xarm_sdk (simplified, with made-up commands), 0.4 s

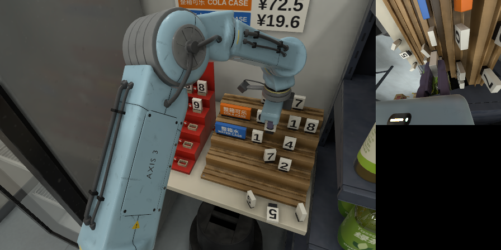R 620 -135 186, 0 -1 -100, 100 0 0, 11. Base. Camera 78 -176 678, 63 36 -69, 41 -91 -11
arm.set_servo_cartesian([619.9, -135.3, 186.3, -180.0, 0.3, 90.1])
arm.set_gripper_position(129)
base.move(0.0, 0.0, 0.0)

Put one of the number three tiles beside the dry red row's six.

arm.set_servo_cartesian([612.4, -44.5, 207.2, -179.9, 0.3, 90.1])
arm.set_gripper_position(83)
